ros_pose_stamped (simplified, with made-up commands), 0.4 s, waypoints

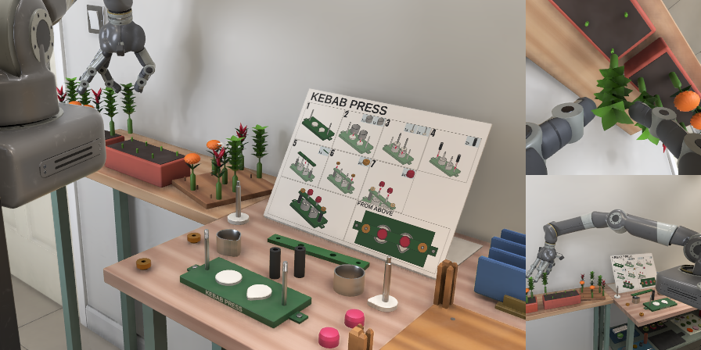R 809 378 215, 23 13 -97, -51 86 0, 32, tips 0 -29 176, 30 113 166, 0 26 178, -30 115 165. Camera -544 -671 583, 85 41 -34, 44 -90 1
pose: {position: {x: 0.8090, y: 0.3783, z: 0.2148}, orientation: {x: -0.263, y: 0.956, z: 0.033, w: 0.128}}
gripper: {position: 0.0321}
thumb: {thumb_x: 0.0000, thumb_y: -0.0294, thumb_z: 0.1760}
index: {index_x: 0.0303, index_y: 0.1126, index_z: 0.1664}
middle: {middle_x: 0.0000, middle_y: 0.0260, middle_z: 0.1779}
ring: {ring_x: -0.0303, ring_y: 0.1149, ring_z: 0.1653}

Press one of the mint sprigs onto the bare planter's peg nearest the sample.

pose: {position: {x: 0.8084, y: 0.3739, z: 0.2089}, orientation: {x: -0.262, y: 0.956, z: 0.032, w: 0.126}}
gripper: {position: 0.0163}
thumb: {thumb_x: 0.0000, thumb_y: -0.0268, thumb_z: 0.1754}
index: {index_x: 0.0303, index_y: 0.1127, index_z: 0.1663}
middle: {middle_x: 0.0000, middle_y: 0.0225, middle_z: 0.1764}
ring: {ring_x: -0.0303, ring_y: 0.1187, ring_z: 0.1617}
